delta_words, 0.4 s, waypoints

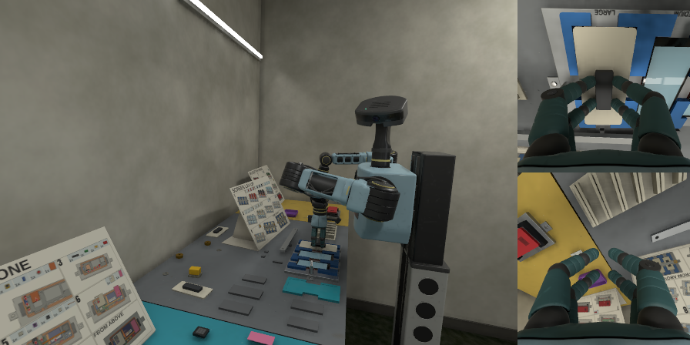R 334 359 1523, -13 98 12, -69 0 -72, 12, tips 19 -14 131, 19 14 131, -19 14 131, -19 -14 131. L 274 485 1182, 1 100 0, -31 0 -95, 20, tips 19 18 130, 19 -17 130, -19 -18 130, -19 18 130. Base. Camera 521, 0 15 99, 100 -2 0

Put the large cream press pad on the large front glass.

R right 0 close 1i500500500m500500500r500500500 L away 1 tipaway 0 open 2t500502500i500498500m500498500r500502500 B500500500
